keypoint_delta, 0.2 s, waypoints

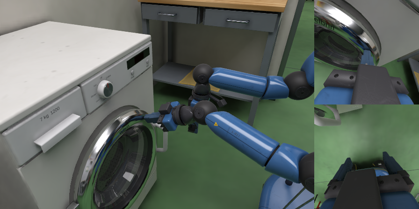R 155 607 762, 0 100 0, 47 0 88, 94. L -44 511 672, -79 42 45, 38 -24 89, 0. Camera 1118, -2 56 83, 100 3 0

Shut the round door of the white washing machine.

R500500500 L492503507496493499496494499
